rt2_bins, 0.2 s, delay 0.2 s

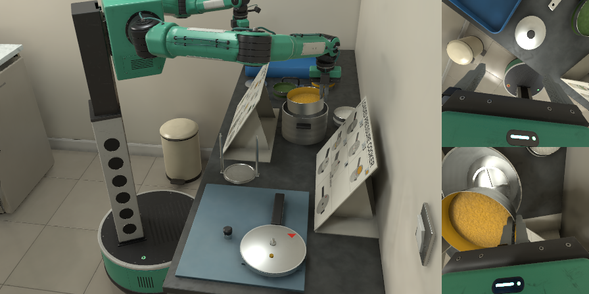R 683 -390 1056, 2 -1 -100, 89 -46 2, 4. L 563 229 1075, 0 0 -100, 0 -100 0, 110. Base. Camera -87 -1772 1877, 21 81 -55, 96 -28 -5

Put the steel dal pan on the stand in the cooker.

0 131 135 128 128 128 128 254 128 128 128 128 128 128 0 128 128 128
